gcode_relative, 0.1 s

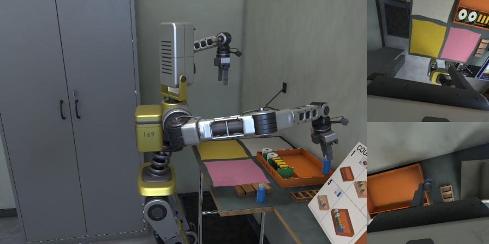R 655 -191 149, 32 1 -95, 4 -100 0, 19. L 311 258 388, 0 0 -100, 0 -100 0, 110. Base. Camera -30 -1273 674, 8 95 -31, 100 -9 -1

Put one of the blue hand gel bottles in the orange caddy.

T1 G91 G1 X-12.7 Y5.3 Z0.7 A0.0 B0.0 C0.0 S14.0
